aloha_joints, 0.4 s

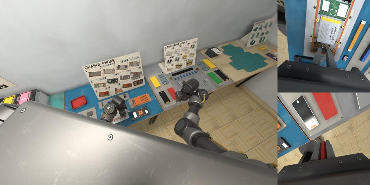R joints 26 -10 22 76 -68 -110 -150, 532 -211 141, 0 0 -100, 36 -93 0, 16. L joints -8 0 -2 98 -19 -90 -33, 353 230 28, 0 0 -100, 80 60 0, 17. Torso joints 945. Base. Camera 116 18 841, 50 13 -86, 26 -97 0
[-0.139, 0.006, -0.027, 1.712, -0.324, -1.572, -0.576, 0.15, 0.454, -0.179, 0.377, 1.331, -1.182, -1.911, -2.624, 0.14, 0.945, 0.000, 0.000, 0.000]

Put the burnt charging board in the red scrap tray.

[-0.139, 0.005, -0.025, 1.712, -0.325, -1.572, -0.577, 0.12, 0.454, -0.179, 0.378, 1.331, -1.183, -1.912, -2.624, 0.00, 0.945, 0.000, 0.000, 0.000]
